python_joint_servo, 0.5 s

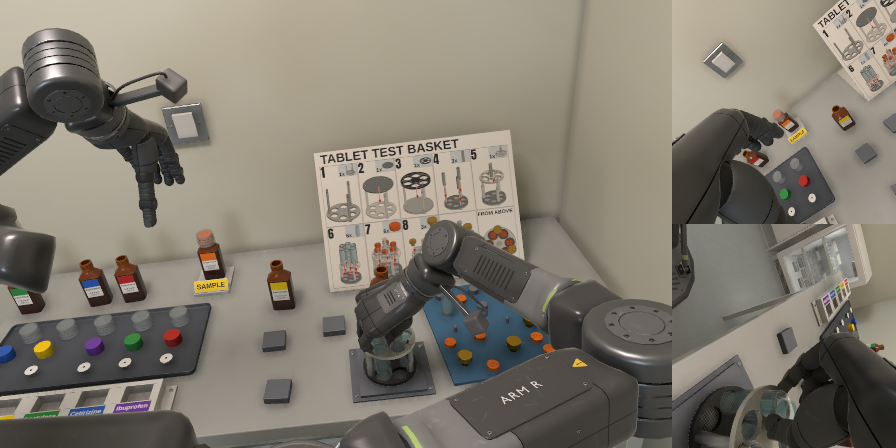R joints 94 69 -101 97 129 -61 -107, 453 -285 98, 38 14 -91, -39 92 -2, 10, tips 14 29 124, 15 65 126, 6 43 68, -10 41 60, -21 40 55. L joints 113 11 -64 92 74 -112 74, 437 -12 407, 0 0 -100, -100 0 0, 96, tips 15 12 123, 21 -106 124, 4 -106 125, -13 -107 122, -28 -104 102. Torso joints 301. Base. Camera -198 -300 721, 85 8 -51, 2 -99 -11
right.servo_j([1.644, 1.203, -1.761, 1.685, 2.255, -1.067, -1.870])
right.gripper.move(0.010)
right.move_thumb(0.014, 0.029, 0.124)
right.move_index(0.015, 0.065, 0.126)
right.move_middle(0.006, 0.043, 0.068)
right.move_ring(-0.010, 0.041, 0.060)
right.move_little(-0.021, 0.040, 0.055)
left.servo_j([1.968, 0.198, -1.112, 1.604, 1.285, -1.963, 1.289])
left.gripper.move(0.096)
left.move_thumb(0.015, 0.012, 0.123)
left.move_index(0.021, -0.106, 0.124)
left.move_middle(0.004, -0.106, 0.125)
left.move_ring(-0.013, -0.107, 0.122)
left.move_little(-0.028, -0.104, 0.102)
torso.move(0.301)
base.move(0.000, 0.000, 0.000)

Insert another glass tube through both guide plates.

right.servo_j([1.643, 1.202, -1.762, 1.683, 2.254, -1.066, -1.871])
right.gripper.move(0.017)
right.move_thumb(0.013, 0.025, 0.124)
right.move_index(0.015, 0.070, 0.126)
right.move_middle(0.006, 0.043, 0.069)
right.move_ring(-0.010, 0.042, 0.060)
right.move_little(-0.021, 0.039, 0.055)
